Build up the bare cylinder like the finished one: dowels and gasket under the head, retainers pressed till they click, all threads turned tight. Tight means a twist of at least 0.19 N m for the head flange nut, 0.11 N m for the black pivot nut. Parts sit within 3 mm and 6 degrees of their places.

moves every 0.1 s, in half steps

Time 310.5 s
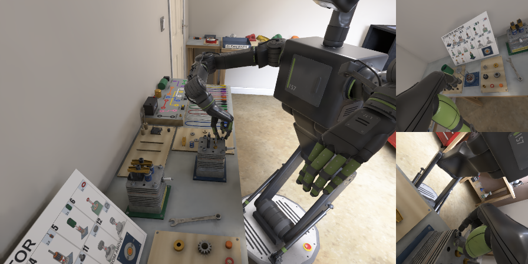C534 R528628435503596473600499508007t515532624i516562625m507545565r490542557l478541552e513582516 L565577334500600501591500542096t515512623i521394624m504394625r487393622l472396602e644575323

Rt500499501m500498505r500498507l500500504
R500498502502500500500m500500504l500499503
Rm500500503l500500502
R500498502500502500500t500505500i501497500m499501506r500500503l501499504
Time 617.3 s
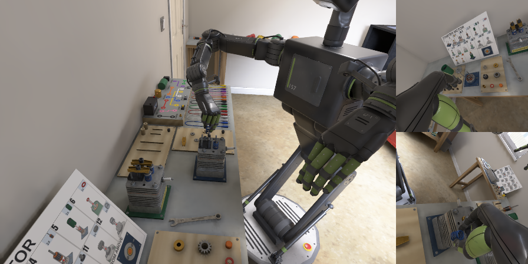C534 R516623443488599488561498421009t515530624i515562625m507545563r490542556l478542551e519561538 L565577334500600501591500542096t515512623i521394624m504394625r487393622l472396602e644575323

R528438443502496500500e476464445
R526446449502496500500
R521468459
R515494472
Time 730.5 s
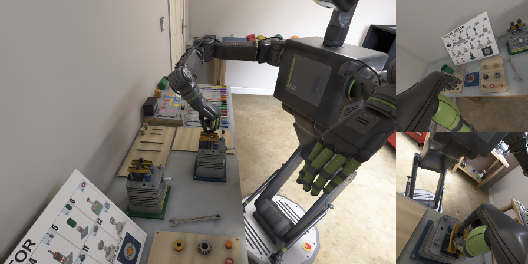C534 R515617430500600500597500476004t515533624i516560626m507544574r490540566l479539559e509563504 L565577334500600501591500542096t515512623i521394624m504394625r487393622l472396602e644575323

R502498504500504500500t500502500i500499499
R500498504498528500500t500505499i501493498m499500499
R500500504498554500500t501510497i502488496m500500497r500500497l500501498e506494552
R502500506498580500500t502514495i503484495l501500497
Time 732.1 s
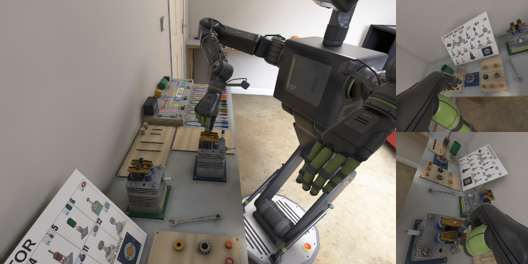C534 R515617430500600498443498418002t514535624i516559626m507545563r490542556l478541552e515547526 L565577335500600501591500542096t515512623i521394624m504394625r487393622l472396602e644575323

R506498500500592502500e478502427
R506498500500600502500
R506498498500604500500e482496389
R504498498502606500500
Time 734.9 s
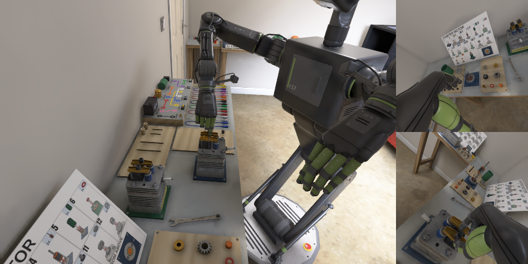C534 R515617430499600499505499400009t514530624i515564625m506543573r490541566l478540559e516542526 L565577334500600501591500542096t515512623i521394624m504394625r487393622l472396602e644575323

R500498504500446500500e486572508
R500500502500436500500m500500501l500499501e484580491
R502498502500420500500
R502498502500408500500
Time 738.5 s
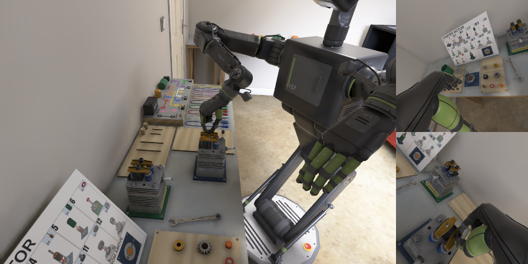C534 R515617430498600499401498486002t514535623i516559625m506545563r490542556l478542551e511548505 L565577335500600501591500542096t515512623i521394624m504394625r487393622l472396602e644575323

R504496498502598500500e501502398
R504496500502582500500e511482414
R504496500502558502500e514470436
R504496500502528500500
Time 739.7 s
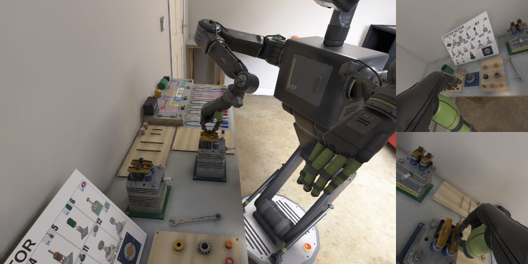C534 R516617429498600499401498513006t514533623i516563625m506545562r490543556l478542551e512544491 L565577334500600501591500542096t515512623i521394624m504394625r487393622l472396602e644575323

R500498506502412498500
R500498506500400498500e503494604
R500498506500396500500
R500498504500396500500e515502604
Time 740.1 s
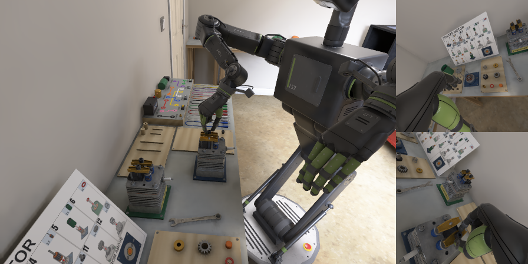C534 R516617430498600500418498442007t514533624i516563625m506545562r490543556l478542551e512543511 L565577335500600501591500542096t515512623i521394624m504394625r487393622l472396602e644575323

R500500502500398498500t501499500m500499503r500499502l500499502
R500498502498410498500i500501500m500499505r500499504l500499504e522480557
R498498502498430500500t501498501m500499504l500499503
R498496502498446500500
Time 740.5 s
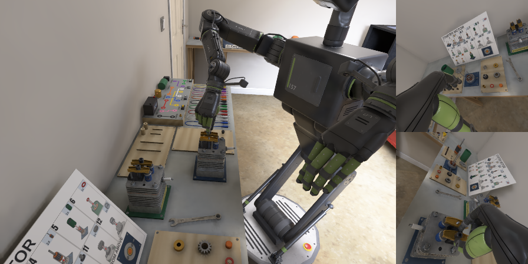C534 R515617430499600499467499406008t514531624i516564625m506544567r490541560l478540554e516540524 L565577334500600501591500542096t515512623i521394624m504394625r487393622l472396602e644575323

R500498502500452500500m500500502r500500502l501500502
R498498502500452500500i499500500m500500502e500502502
R500498502500450500500m500500502r500500502l501498503e492536510
R500498502500448500500m500500502r500500502l501498503e486566512
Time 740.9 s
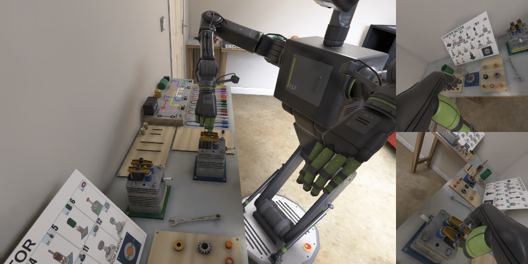C534 R515617430499600499502499400009t514530624i515564626m506544569r490541562l479539556e516541526 L565577334500600501591500542096t515512623i521394624m504394625r487393622l472396602e644575323

R502498502500446500500t501499500m500500502e486572510
R502498502500440500500m500500502r500500502l500500502e486574498
R502498502500426500500m500500502r500500502e483572479
R500500502500412500500m500500502
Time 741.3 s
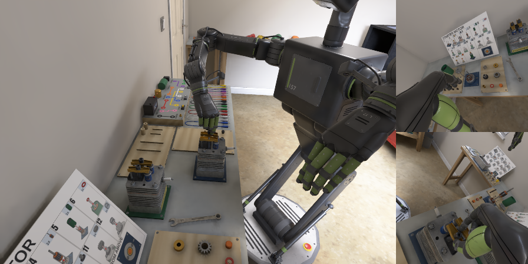C534 R515617430500600499550499413010t515529625i515564626m507543571r490541564l479539559e513557525 L565577335500600501591500542096t515512623i521394624m504394625r487393622l472396602e644575323

R500500500500402500500m500500502r500499501l500500501
R502498500500398500500m500500502r500499501
R502498500500410500500m500500502e487506416
R502498502500430502500r500500501
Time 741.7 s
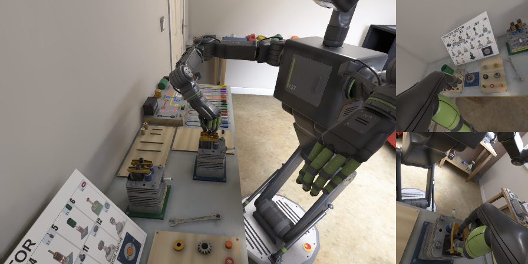C534 R515617430501600499594499465009t515529624i515564626m507543573r490540565l478539560e509563509 L565577334500600501591500542096t515512623i521394624m504394625r487393622l472396602e644575323

R502498502502460502500
R500498504502486500500
hold
hold
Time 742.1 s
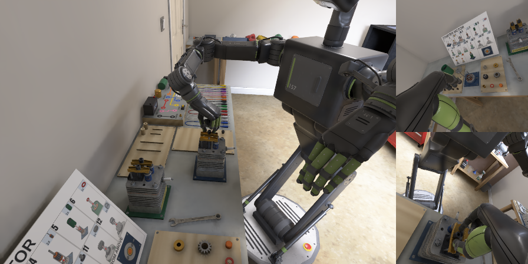C534 R515617430501600500597499477009t515529624i515564626m507543574r490541566l478539560e509563504 L565577335500600501591500542096t515512623i521394624m504394625r487393622l472396602e644575323

hold
hold
R502500502500498502500t500505500i501494500
hold
R502498504498498502500t500505500i501494500
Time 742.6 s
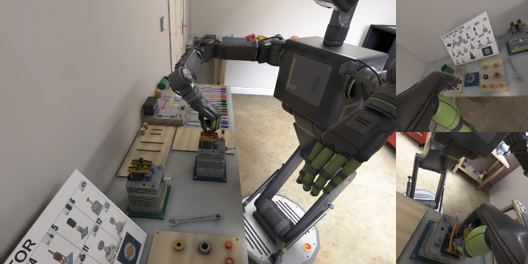C534 R515617430500600500597500477004t515533625i516560626m507543574r490541566l478539560e509562503 L565577334500600501591500542096t515512623i521394624m504394625r487393622l472396602e644575323

R500498504498504500500t500505500i500499500
R500498504500526500500t500504499i501495499
R500498504500554500500t501509497i502489496m500500498r500500498l501501498
R502498504498580500500t501513495i502484494m500500497r500500497e510488574
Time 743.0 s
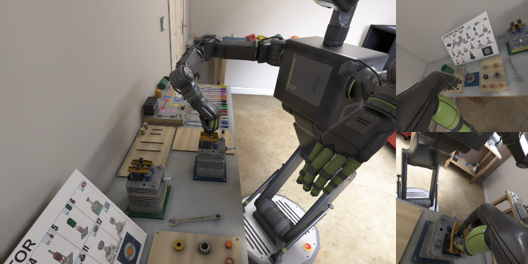C534 R515617430500600500591500459002t515534625i516559626m507543573r490541566l479539559e509563509 L565577334500600501591500542096t515512623i521394624m504394625r487393622l472396602e644575323

R502498504498598500500t502513495m500500497l501500497
R502498506498598500500t502515495i502485495m500500497r500500497l501500497
R502498504498594500500t503515495m500500497r500500497e520464563
R502498504498582500500m500500497l500500498
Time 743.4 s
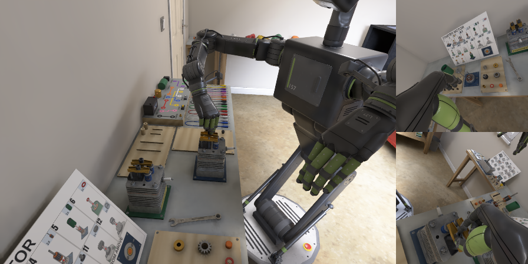C534 R515617430499600499542500409001t513535624i516558626m507544569r491541562l480539556e513557525 L565577335500600501591500542096t515512623i521394624m504394625r487393622l472396602e644575323

R502498504498568500500m500500497r499500497l500500498e515454528
R502498504498562500500
R502498504500560500500t504514496m500500497r500501497l500501498
R504498504500560500500e504470496
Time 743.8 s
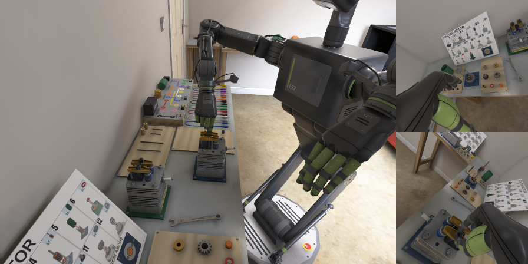C534 R515617430499600499495499400001t514535624i516559626m507544566r490541559l479540553e516549529 L565577334500600501591500542096t515512623i521394624m504394625r487393622l472396602e644575323

R504498502500560500500m500500497r500501498l500501498
R504498502500560500500
R504500502500568500500
R504498502500582502500m500501499r500501499l500501499
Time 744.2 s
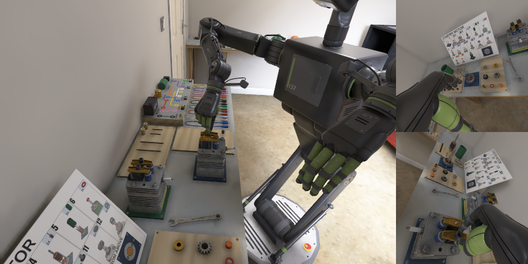C534 R515617430499600498450498414001t514535624i516559626m507544564r490541557l479541552e515548526 L565577335500600501591500542096t515512623i521394624m504394625r487393622l472396602e644575323

R504498502500592502500e480500427
R504498500500600502500
R504498500500604502500
R504498500500608502500e488504384
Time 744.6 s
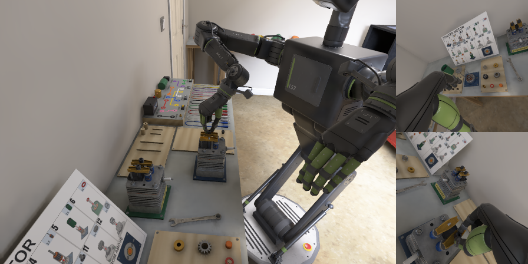C534 R515617430498600498405498469002t514535624i516559626m507545563r490542556l478542551e511549508 L565577335500600501591500542096t515512623i521394624m504394625r487393622l472396602e644575323

R504498498500604502500
R504498498500588502500e507492406
R504496500500566500500e514468432
R504496500502538500500t506513495r499501499
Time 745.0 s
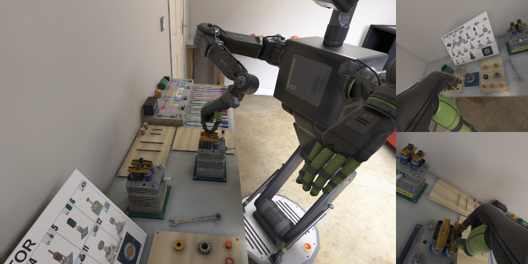C534 R515617430498600499406498533002t514535624i516559626m507545563r490542556l478542551e512546489 L565577334500600501591500542096t515512623i521394624m504394625r487393622l472396602e644575323

hold
hold
hold
R502496500500494500500t502508498i501489497
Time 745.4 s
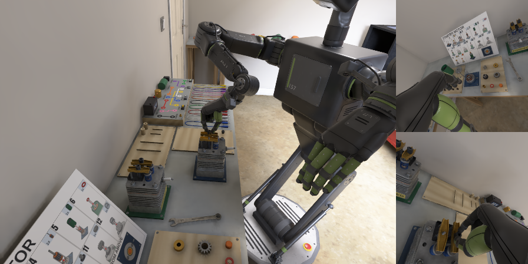C534 R515617430498600500408498538002t515536624i516559626m507545563r490543556l478542551e512546487 L565577335500600501591500542096t515512623i521394624m504394625r487393622l472396602e644575323

R502498500500484500500t500502499i500498499
R502498500500464500500t500498500i500501500
R502498500500442500500t500497500i500503500
R500498502500420500500t500495500i500504499e498484570
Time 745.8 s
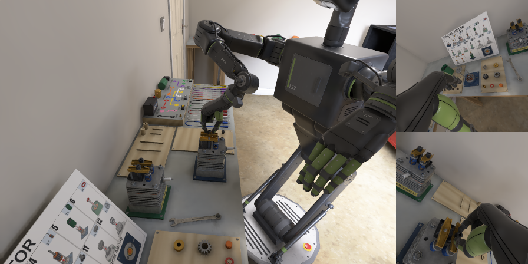C534 R516617430498600499401498513005t515534624i515562626m507545563r490543556l478542551e511545493 L565577334500600501591500542096t515512623i521394624m504394625r487393622l472396602e644575323

R500498506500404500500t500497500
R500496506500398500500i499503500m500500501r500500501
R500498506500398500500i500501500m500500502r500499502l500499501e513500608
R500498504500402500500t500499501i500499500m499499507r500498506l501498505
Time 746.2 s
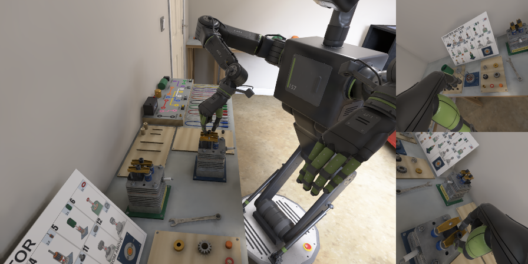C534 R515617430498600499418498443010t515531624i515566626m507545564r490543557l478541551e513544514 L565577335500600501591500542096t515512623i521394624m504394625r487393622l472396602e644575323

R500498502500406500500m499499505r500499504l500498504
R500498502500420500500m500498505r501497504e519480543
R498496502500438500500m500499504r500498504l501498503
R498496500500448500500l501499503
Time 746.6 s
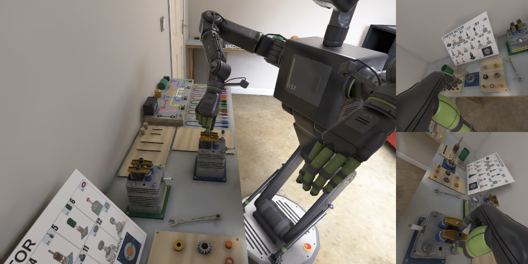C534 R515617430498600499465498406009t515530625i515565626m507542570r490539562l478539556e517540525 L565577334500600501591500542096t515512623i521394624m504394625r487393622l472396602e644575323

R500498502500448498500r500500502
R500498502500450500500m500501502r500501501
R498498502500450502500r500501501l500500501e490538510
R500498502500448500500m500501502r500501501e484570513
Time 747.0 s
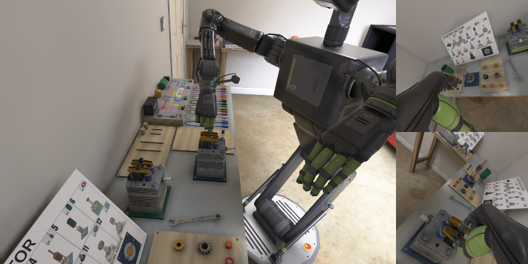C534 R515617430498600499502499400009t515530625i515564626m506543573r490540565l479538558e516541526 L565577334500600501591500542096t515512623i521394624m504394625r487393622l472396602e644575323

R500500504500448500500r500500501l500501501e486572508
R502500502500438500500r500500501e484582491
R502498502500418500500e481582473
R500498502500404500500
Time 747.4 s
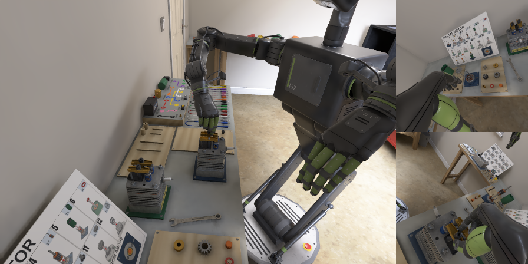C534 R515617430500600499548499412009t515530625i515564626m506544574r490540566l478539559e513558524 L565577335500600501591500542096t515512623i521394624m504394625r487393622l472396602e644575323

R500498500500396500500
R502498500500402500500e483510410
R502498500502418502500
R502496502500440502500
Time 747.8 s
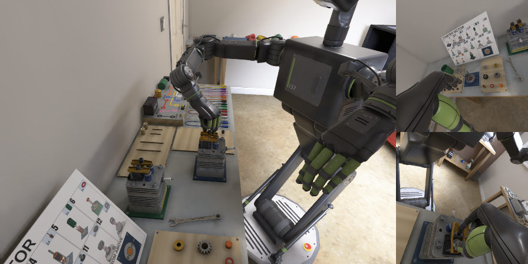C534 R515617430500600499593500464009t515530625i515564626m506544574r490540566l478539559e509562508 L565577334500600501591500542096t515512623i521394624m504394625r487393622l472396602e644575323

R502498504500470500500
hold
hold
hold
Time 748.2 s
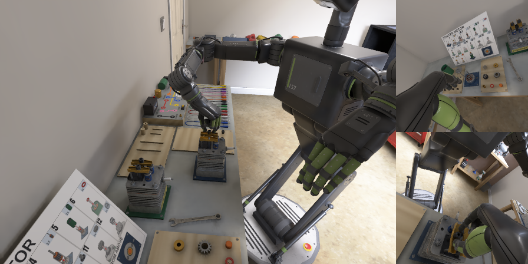C534 R515617430501600499597499477009t515530625i515564626m506544574r490540566l478539559e509563504 L565577335500600501591500542096t515512623i521394624m504394625r487393622l472396602e644575323

hold
R500500500500508502500t500506500i500495500
R500500500500516502500i500494500
R502498502500512500500t500506500i501494500
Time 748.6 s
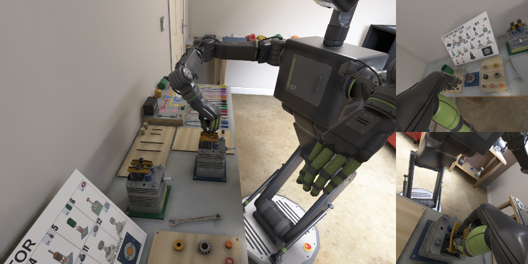C534 R515617429500600500596500471004t515534625i515561626m506544574r490540566l478539559e509563505 L565577334500600501591500542096t515512623i521394624m504394625r487393622l472396602e644575323

R502498504500510500500t500502499i500498499
R502498504500528500500t501507498i501494498m500500499r500500499
R502498504500552500500t502512496i502489496m500500497r500500497l501500498e505496546
R502498506498572500500t502516495i502485495
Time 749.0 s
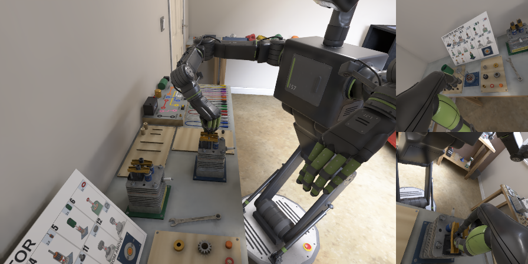C534 R515617430500600500587500450002t514534625i516559625m506544573r490540565l479539559e510563511 L565577334500600501591500542096t515512623i521394624m504394625r487393622l472396602e644575323

R502498506498584500500i502486495m500500497r500500497l501501497e514486572
R502498506498590500500t504515495m500500497r500500497 Le494502500
R502498504498588500500t506515495m500500497l500500498e518470555
R502498504498580500500m500500497r500500497l500500498e517456539 Le494506500
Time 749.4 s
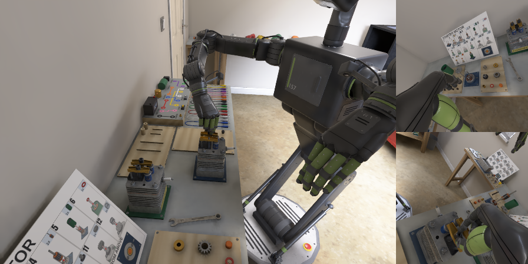C534 R515617430500600499540499408001t511536624i516559625m507544569r490540561l479540556e513558526 L565577335500600501591500542096t515512623i521394624m504394625r487393622l472396602e645575323

R502498504498570502500
R504498504500566500500t508514495m500500497r500501497l500501498
R508496504500564500500e504486506
R510498504500564500500t509513496m500500497r500501498l500501498e500514504
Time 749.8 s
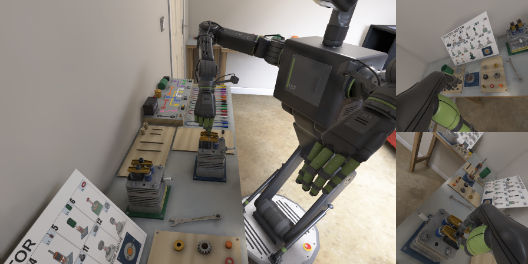C534 R514617430499600499490499401000t510537623i516558625m507544566r490541558l479541553e515551529 L565577334500600501591500542096t515512623i521394624m504394625r487393622l472396602e644575323

R508498504498562500500e496538500 Le498500500
R508496502498560500500t511512496m500501497r500501498l500501498e492534488
R508496502500546500500
R508496500500522502500t507512496r499501499
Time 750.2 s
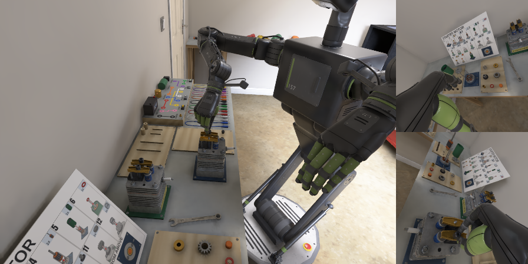C534 R514617431499600498450498413000t509538623i516558625m507545563r490542556l478542551e514557528 L565577335500600501591500542096t515512623i521394624m504394625r487393622l472396602e644575323

R508496500500506502500
hold
hold
Rt508509498i502488496m500500501r500501500l500500501
Rt508501500i501496498m500500502r500500503
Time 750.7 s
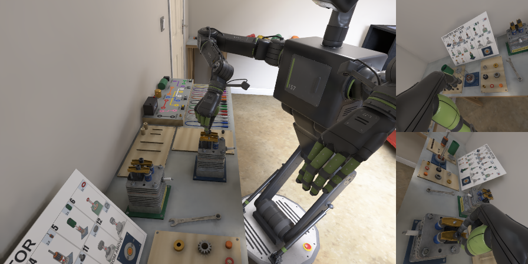C534 R514617430498600498448497415000t508539623i516558625m507545563r490542556l478542551e514557528 L565577335500600501591500542096t515512623i521394624m504394625r487393622l472396602e644575323

Rt507492501i500505500m500500506r500498508l501499504
Rt507489501i499508500m500499506l501498505
R506498500t507490501i499508500r500499504
Rt502494501i499505500m499500503r500500502
